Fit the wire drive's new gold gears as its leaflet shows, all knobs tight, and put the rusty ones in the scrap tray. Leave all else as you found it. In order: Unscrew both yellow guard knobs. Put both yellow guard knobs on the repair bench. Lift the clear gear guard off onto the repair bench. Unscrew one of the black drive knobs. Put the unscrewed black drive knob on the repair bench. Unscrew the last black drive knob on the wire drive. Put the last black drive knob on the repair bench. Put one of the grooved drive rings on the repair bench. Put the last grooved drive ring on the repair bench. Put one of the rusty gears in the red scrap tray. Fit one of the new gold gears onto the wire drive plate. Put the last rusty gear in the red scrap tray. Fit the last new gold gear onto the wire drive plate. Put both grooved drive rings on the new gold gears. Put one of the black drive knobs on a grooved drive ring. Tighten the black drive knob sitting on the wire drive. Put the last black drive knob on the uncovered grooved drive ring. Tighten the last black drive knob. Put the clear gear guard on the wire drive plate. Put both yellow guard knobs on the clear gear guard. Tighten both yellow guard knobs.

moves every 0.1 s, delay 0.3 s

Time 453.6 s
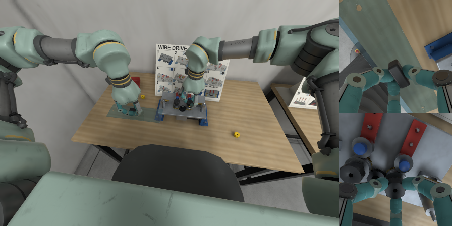C553 R523604345500600500581500442024t500480645i517510645m482511645e580528307 L460592321500600500517500599009t500519646i507494643m494494643e390530317

R500498499501578500500
R500498499500578499500
R500498499500578500500
R500498499500578500500
R500498499500578500500
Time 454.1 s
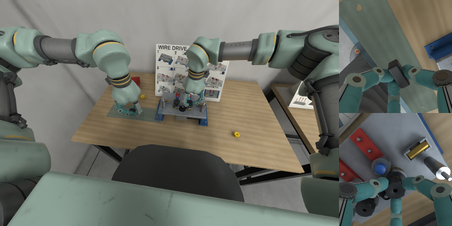C553 R522605345500600500500500400024t500480645i517510645m483511645e581531308 L460592321500600500517500599009t500519646i507494643m494494643e390530317

R500498499500577500500
R500498500500577500500m528480480
R501498500500577500500
R501498500500578500500e501509501
R501498500500578500500
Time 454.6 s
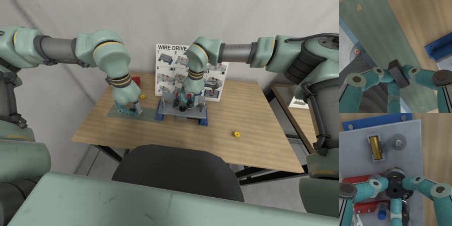C553 R522605345500600499413500450024t500480645i517510646m483511645e582535308 L460592321500600500517500599009t500519646i507494643m494494643e390530317

R501499499500574500500
R501498499500555500500
hold
R501498499500513500500
Rt500518492i476489486m521483486
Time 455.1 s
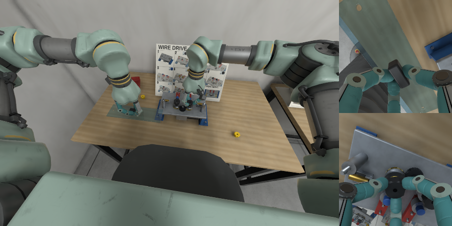C553 R522604345499600499412500548024t500480645i517509645m483511645e583539309 L460592321500600500517500599009t500519646i507494643m494494643e390530317

Rt500517492i477489487m520483487
Rt500520490i474487484m523482484
Rt500511495i486493493m513490493
Rt500501500i500499500m501500500
R501498499500487500500t500499500i501500500m499501500
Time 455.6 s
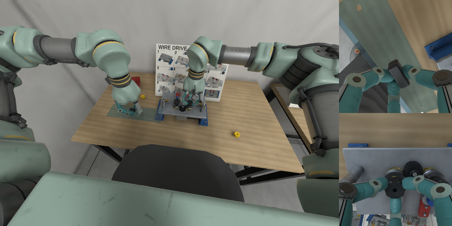C553 R522604345499600499423500564025t500479646i517510646m482510646e583539309 L460592321500600500517500599009t500519646i507494643m494494643e390530317

R501498499500465500500t500498500i502501500m498502500
R501498499500444500500t500497499i503501499m498502499
R501498499500430500500t500495500i505503500m496502500
R501497499500425500500t500495500i506503500
R501498498500423500500i506503501m496502501
R501497498500422500500t500498501i503501501
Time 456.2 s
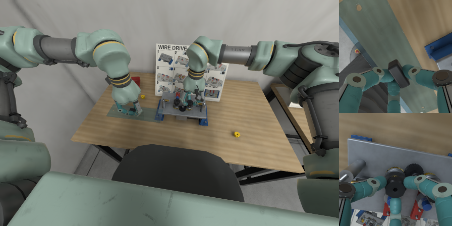C553 R522604345500600499405500532032t500476646i520512646m480512645e582536308 L460592321500600500517500599009t500519646i507494643m494494643e390530317

R501498498500422500500
R500498499500422501500i499500500
R500498499500422501500
R500499499500423501500
R501498499501423500500
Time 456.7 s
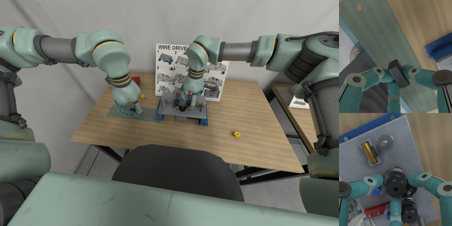C553 R523604345501600499424500435042t500471647i526515647m475514646e581532308 L460592321500600500517500599009t500519646i507494643m494494643e390530317

R501499498501423500500
R501499498500422500500
R501499498500422500500
R501498499500422500500
R501498499500422500500
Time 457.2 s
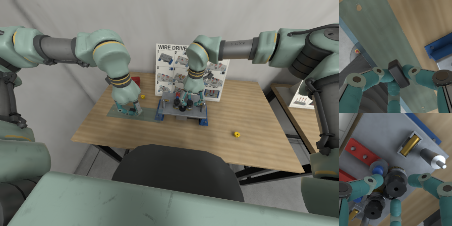C553 R523604345501600500518500402042t500471647i525515647m475515646e580528308 L460592321500600500517500599009t500519646i507494643m494494643e390530317

R500498499500422500500
R501499499500423500500
R501499499500423501500
R501499499500423501500
R501499498500422500500
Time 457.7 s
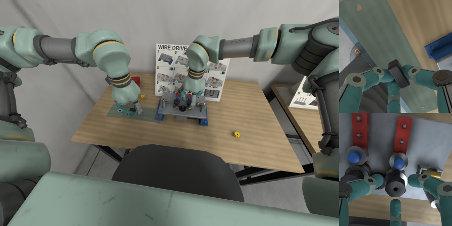C553 R522603345501600500595499467042t500471647i525515647m475515646e579526307 L460592321500600500517500599009t500519646i507494643m494494643e390530317

R501499499500422500500
R501499499500422500500
R501498499500422500500
R501498499500423500500
R501498498500435500500
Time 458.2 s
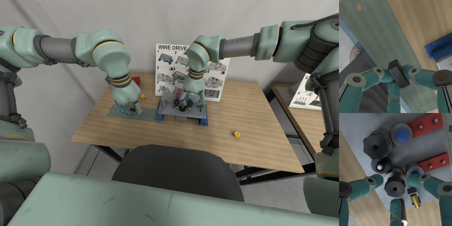C553 R522604345500600500568500573042t500471647i525515647m475515646e579524307 L460592321500600500517500599009t500519646i507494643m494494643e390530317

R501499499500457500500
hold
R500499499
hold
hold
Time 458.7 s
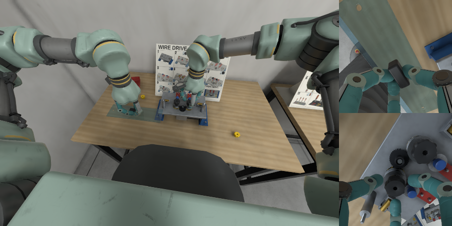C553 R523603345500600500497500600042t500471647i525515647m475515646e578523307 L460592321500600500517500599009t500519646i507494643m494494643e390530317

R501500498t500505500i496497500m503498500
R501501498m504498500
Rt500505500i496497500
Rt500505500i495497500m504498500
Rt500504500m504498500
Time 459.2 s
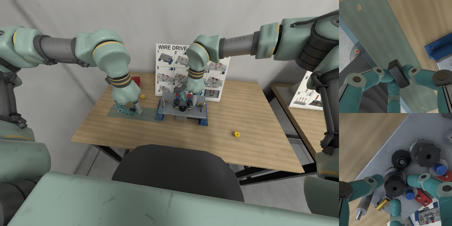C553 R523604345500600500496500600035t500475647i522513647m478513646e578523307 L460592321500600500517500599009t500519646i507494643m494494643e390530317

R501499498500504500500t500501500i499500500m501499500
R501499499500523500500t500508496i490494495m508495496
R501499499500546500500t500514493i482490490m516490491
R501499499500565500500t500515493i481489489m517490491
R501498499500574500500
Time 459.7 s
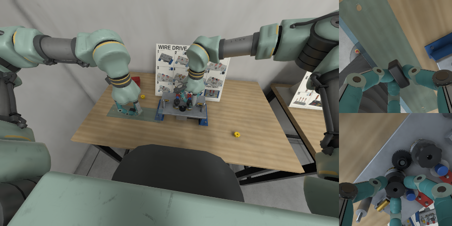C553 R523604345500600500501500600028t500478647i520511647m481512646e578523307 L460592321500600500517500599009t500519646i507494643m494494643e390530317

R501498499501577500500t500516493i479488488m518489490
R500498499501578500500t500518491i477487486m520488488
R500498499501578500500t500520490i474486484m523486486
R500498499500578500500t500521489i473485483m524486485
R501498499500577500500
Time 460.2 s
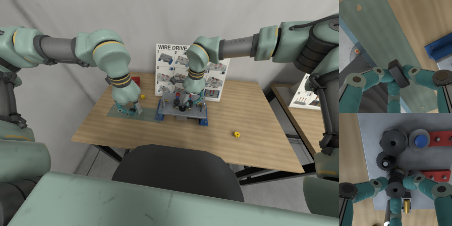C553 R523604345500600500587500550025t500480646i518510646m483511645e579525307 L460592321500600500517500599009t500519646i507494643m494494643e390530317

R501498499500578500500i474484483m523486485
R501498499500578500500i475484483
R501498499500578500500
R501498499500578500500
R501498499500577500500
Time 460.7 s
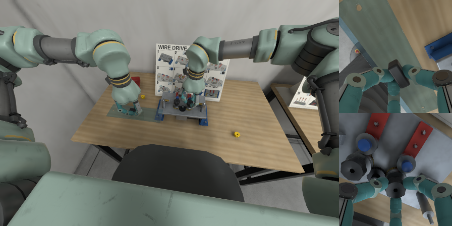C553 R523604345500600500591500459025t500480646i518511646m483511645e580527307 L460592321500600500517500599009t500519646i507494643m494494643e390530317

R501498499500577500500
R501498499500577500500
R501498499500578500500
R501498498500578499500
R501498498500578499500
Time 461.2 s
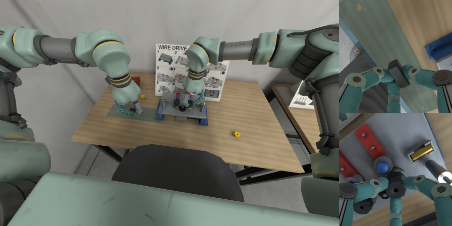C553 R523604345500600500501500400025t500480646i518510646m483511645e581530308 L460592321500600500517500599009t500519646i507494643m494494643e390530317

R501498498500578500500
R501498498500578500500
R501498498500578500500
R501498499500578500500
R500498499500578500500
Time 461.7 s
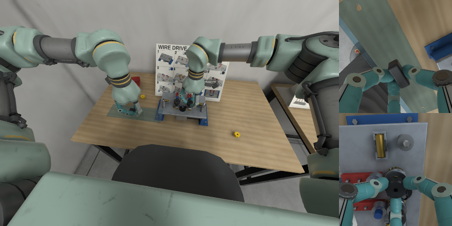C553 R523604345500600500419500441025t500480646i518510646m483511645e582534308 L460592321500600500517500599009t500519646i507494643m494494643e390530317

R500498499500578500500e501510501
R500498498500574500500
R501498498500554500500
R500498498500531500500
Rt500518491i477485485m520488488
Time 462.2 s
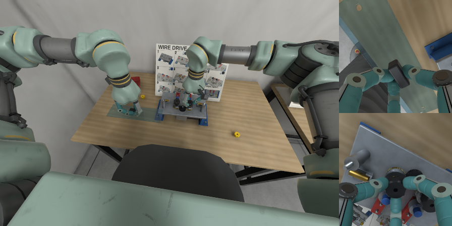C553 R522604345500600500409500540025t500480646i518510646m483511645e582538308 L460592321500600500517500599009t500519646i507494643m494494643e390530317

Rt500514494i481488490m515490492
hold
Ri481488489
Rt500508497i490494495m508495496
Rt500501500i499500500m501500500
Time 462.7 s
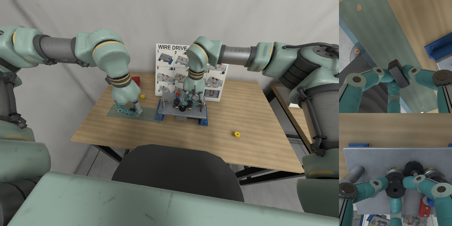C553 R522604345500600499423500564025t500479646i518510646m483510645e583539309 L460592321500600500517500599009t500519646i507494643m494494643e390530317

R501498499500488500500t500499500i501501500m499501500
R501498499500468500500t500498500i502501500m498501500
R501498499500447500500t500497499i503501499m498502499
R500497499500434501500t500495500i504502500m496503500
R500497498500429501500i504502500m496503500
R501497499500427501500t500496500m497502501
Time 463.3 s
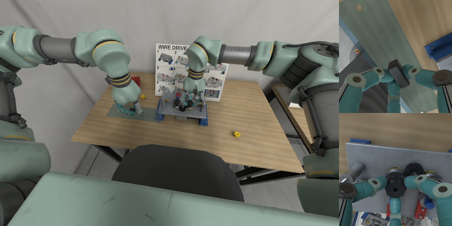C553 R522604345500600499409500542031t500477646i521512646m480512646e582537309 L460592321500600500517500599009t500519646i507494643m494494643e390530317

R501497499501427500500t500498500m498501501
R501498499501427500500
R501498498501427500500
R501499498500427500500
R501499499500427500500
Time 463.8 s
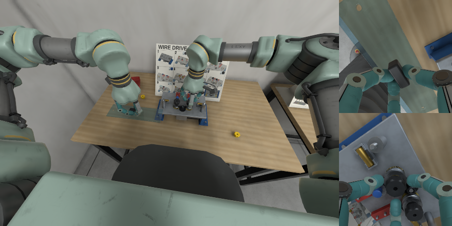C553 R522603345500600500419500441040t500472646i524514646m476515646e582533308 L460592321500600500517500599009t500519646i507494643m494494643e390530317

R501499499500427500500
R501498499500426500500
R500498498500426500500
R500499498500426500500
R500498499500427500500
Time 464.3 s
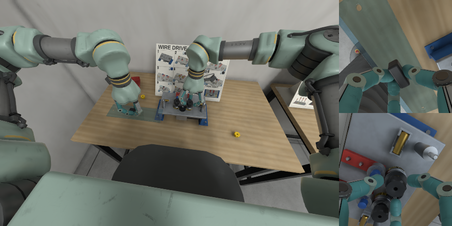C553 R523603345500600500495500400040t500472646i524514646m476515647e581529308 L460592321500600500517500599009t500519646i507494643m494494643e390530317

R501499499500427500500
R501499499500427500500
R501499499500427501500
R501499498500427501500
R501498499500427500500
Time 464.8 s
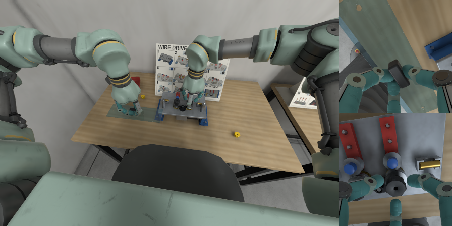C553 R522604345501600500586500450040t500472646i524514646m476515647e579527307 L460592321500600500517500599009t500519646i507494643m494494643e390530317

R501498499500427500500
R501498499500427500500
R501499499500427500500
R501500499500438500500
R501502498500459500500
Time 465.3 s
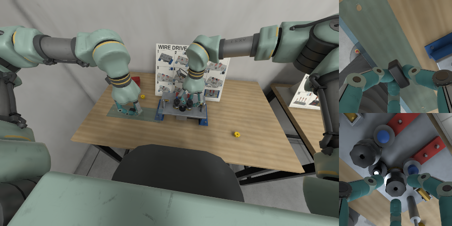C553 R522603345500600500594500535040t500472646i524514646m476515647e579525307 L460592321500600500517500599009t500519646i507494643m494494643e390530317

R501502498
R501502498
hold
hold
hold
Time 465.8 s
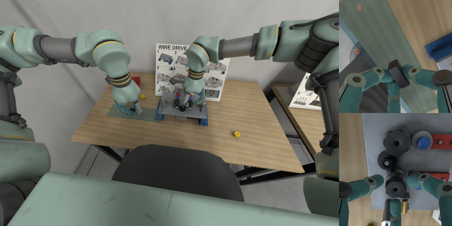C553 R523604345500600500561500579040t500472646i524514646m476515647e579524307 L460592321500600500517500599009t500519646i507494643m494494643e390530317

hold
R501498499500500501500t500504500i496498500m504497500
R501498500
Rt500504500m504497500
Rt500504500i496498500m504497500
Rt500504500i496498500m504498500
R500499499500504500500t500502500i497498499m503498499
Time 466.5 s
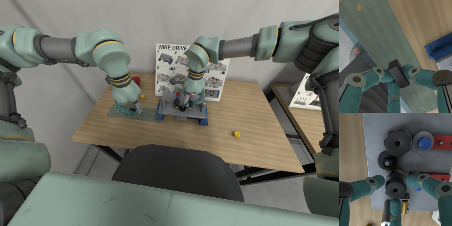C553 R523604345500600500561500579034t500475646i522512646m478512647e579524307 L460592321500600500517500599009t500519646i507494643m494494643e390530317

R500499499500522500500t500510495i487492493m514492492
R500499499500543500500t500518490i478487486m523486485
R500498499500560500500t500519490i477487485m524485484
R500498498500568500500t500520490i476487485m525484484
R500498498501571500500t500520489i475487484m526483482
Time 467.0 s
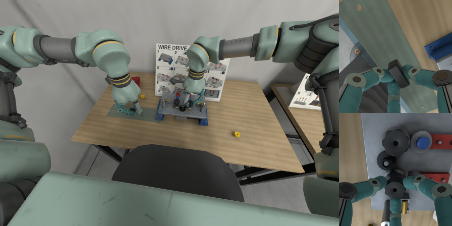C553 R523605345500600500574500568025t500479646i517509645m482511646e579525307 L460592321500600500517500599009t500519646i507494643m494494643e390530317

R500498498501572500500t500523487i473485481m528481479
R500497499500573500500t500523488
R500497499500573500500
R500497499500573500500t500522488i472485481
R500498499501572500500
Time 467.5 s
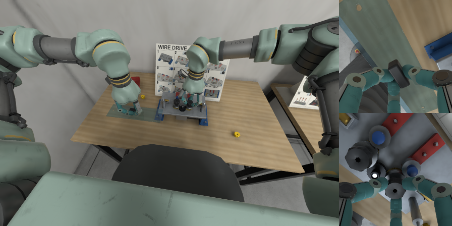C553 R522605345500600500600500490024t500480645i517510645m483511645e580527307 L460592321500600500517500599009t500519646i507494643m494494643e390530317

R500498499500572500500
R500498499500572500500
R500497499500573500500
R500498499500573500500
R500498500500573500500
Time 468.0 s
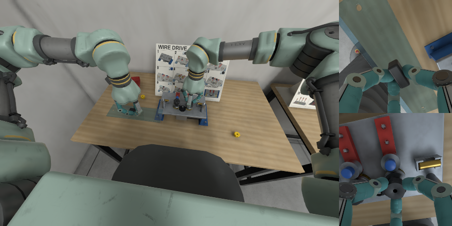C553 R523605345500600500548500412024t500480645i517510645m483511645e580529308 L460592321500600500517500599009t500519646i507494643m494494643e390530317

R500498500500573500500i472485481m528479479
R500497500500573499500
R500497500500573499500
R501498500500572499500
R501498500501571500500
